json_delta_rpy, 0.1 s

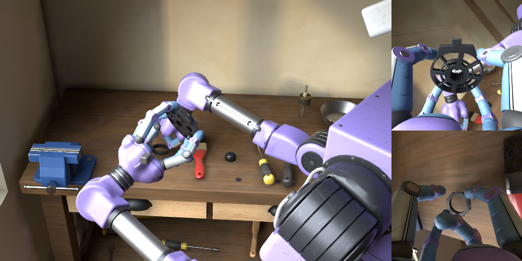R 806 -134 47, 43 9 -90, -88 28 -40, 0, tips 0 -45 179, 36 1 181, 0 -26 113, -38 3 183. L 575 11 307, -8 -94 34, -99 10 3, 104, tips 0 63 178, 63 0 178, 0 -60 178, -60 0 178. Camera -190 772 1066, 56 -59 -58, -73 -69 0

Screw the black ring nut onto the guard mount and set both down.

{"right": {"position": {"x": -1.2, "y": -0.3, "z": 2.2}, "rotation": {"roll": 4.2, "pitch": 1.6, "yaw": -8.0}}, "left": {"grip": 0.45}}
